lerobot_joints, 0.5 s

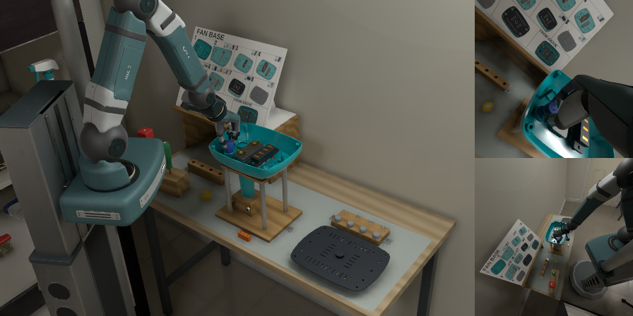R joints -58 22 136 -11 1, 274 374 270, -4 -5 -100, 53 84 -6, 10, tips 16 31 124, 15 66 125, 6 45 63. Torso joints 716. Base. Camera 659 -1098 1194, -20 82 -54, 98 19 -7
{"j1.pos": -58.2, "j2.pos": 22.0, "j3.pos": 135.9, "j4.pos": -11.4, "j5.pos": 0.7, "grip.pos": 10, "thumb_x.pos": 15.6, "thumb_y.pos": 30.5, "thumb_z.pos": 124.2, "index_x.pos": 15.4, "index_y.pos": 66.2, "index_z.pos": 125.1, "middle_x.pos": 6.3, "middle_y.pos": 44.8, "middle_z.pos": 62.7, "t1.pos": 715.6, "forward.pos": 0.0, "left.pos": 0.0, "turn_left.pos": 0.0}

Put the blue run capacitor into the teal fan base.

{"j1.pos": -58.1, "j2.pos": 22.5, "j3.pos": 139.0, "j4.pos": -19.0, "j5.pos": 0.7, "grip.pos": 0, "thumb_x.pos": 17.2, "thumb_y.pos": 50.3, "thumb_z.pos": 117.9, "index_x.pos": 17.9, "index_y.pos": 47.0, "index_z.pos": 119.3, "middle_x.pos": 6.3, "middle_y.pos": 44.8, "middle_z.pos": 62.7, "t1.pos": 715.6, "forward.pos": 0.0, "left.pos": 0.0, "turn_left.pos": 0.0}
